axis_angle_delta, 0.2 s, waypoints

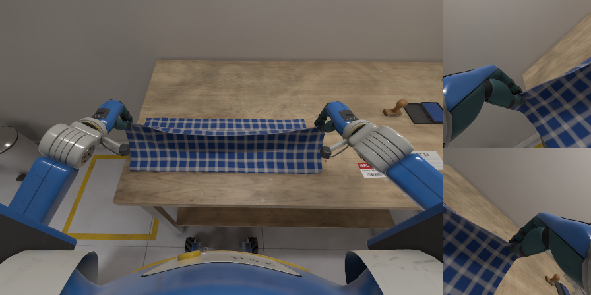R 496 -300 1033, 40 0 -92, 92 0 40, 0, tips 14 38 125, 22 48 125, 4 50 126. L 502 286 1034, 40 0 -92, -92 0 -40, 0, tips 14 -39 125, 20 -52 126, 4 -49 125. Base. Head 0 58. Camera 119 0 1498, 53 0 -85, 0 -100 0

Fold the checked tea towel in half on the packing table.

right position: 0.3 -0.2 0.2; rotation: 0.00 1.00 0.00 7.4; thumb: 0.2 1.6 -0.5; index: -0.2 -0.9 -0.3; middle: 0.0 -0.5 -0.3
left position: 0.3 0.0 0.2; rotation: 0.00 1.00 0.00 7.4; thumb: 0.2 -1.6 -0.5; index: -0.1 1.2 -0.5; middle: 0.1 0.4 -0.2
base: 0.0 0.0 0.0
head: -0.1 0.0
